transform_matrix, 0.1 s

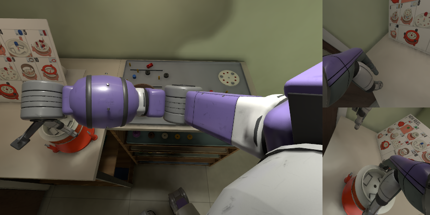R 457 153 95, 0 1 -100, 86 50 0, 96, tips 15 -18 120, 21 112 121, 4 111 123, -12 107 121. L 512 364 133, 0 0 -100, -71 -71 0, 9, tips 15 -29 124, 15 -64 125, 7 -43 74, -10 -40 66. Base. Head -29 60. Camera 131 -33 533, 44 -25 -86, -49 -87 0
right matrix: -0.504 0.864 -0.002 0.457 0.864 0.504 0.005 0.153 0.005 0.001 -1.000 0.095; gripper: 0.096; thumb: 0.015 -0.018 0.120; index: 0.021 0.112 0.121; middle: 0.004 0.111 0.123; ring: -0.012 0.107 0.121
left matrix: 0.708 -0.707 0.002 0.512 -0.707 -0.708 0.000 0.364 0.001 -0.001 -1.000 0.133; gripper: 0.009; thumb: 0.015 -0.029 0.124; index: 0.015 -0.064 0.125; middle: 0.007 -0.043 0.074; ring: -0.010 -0.040 0.066
base: 0.000 0.000 0.000
head: -0.510 1.041

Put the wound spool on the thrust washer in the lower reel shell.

right matrix: -0.496 0.868 -0.006 0.456 0.868 0.496 -0.003 0.152 0.000 -0.007 -1.000 0.081; thumb: 0.012 -0.005 0.123; index: 0.019 0.098 0.125; middle: 0.006 0.101 0.125; ring: -0.011 0.101 0.123
left matrix: 0.706 -0.708 0.001 0.511 -0.708 -0.706 0.003 0.364 -0.001 -0.002 -1.000 0.133
head: -0.511 1.040
